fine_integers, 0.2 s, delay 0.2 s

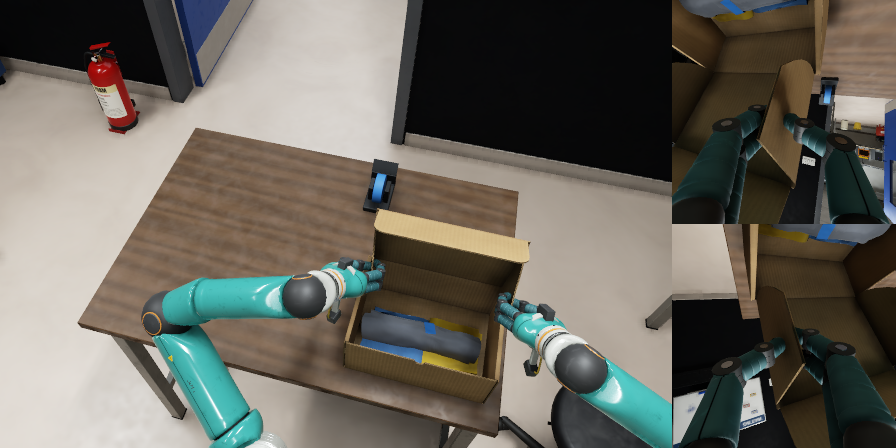R 487 -157 266, 73 33 -60, -30 94 16, 0, tips 0 -7 144, 12 10 147, -12 8 146. L 492 121 265, 73 -34 -60, 31 94 -15, 0, tips 0 7 144, 12 -10 147, -12 -7 146. Base. Camera -82 41 1184, 58 15 -80, 27 -96 1
48689,-15718,26585,-2572,22192,3451,0,0,-661,14379,1151,965,14708,-1152,761,14570,49216,12141,26533,2657,22174,-3445,0,0,743,14428,1151,-990,14725,-1152,-662,14587,0,0,0

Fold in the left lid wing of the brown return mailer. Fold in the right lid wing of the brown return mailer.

47568,-15656,25182,-2401,22401,3703,17,0,39,14179,1151,-180,14175,-1152,39,14314,48028,11929,25189,2530,22307,-3756,0,0,-153,14036,1152,264,14130,-1152,-63,14307,2,12,1
